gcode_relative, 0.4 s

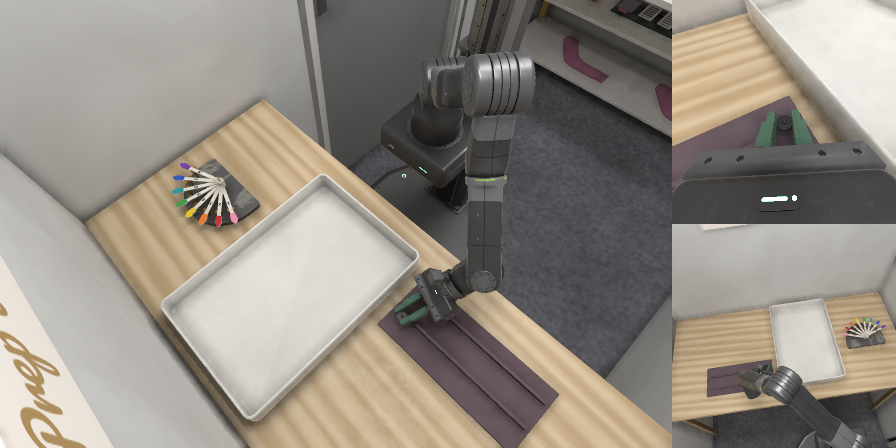R 551 324 853, 74 -32 -59, -39 -92 0, 21. Base. Camera 834 492 1864, -29 -39 -87, -73 68 -7

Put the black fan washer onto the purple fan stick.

G91 G1 X4.2 Y-28.8 Z63.6 A-0.6 B1.0 C1.9 S0.0
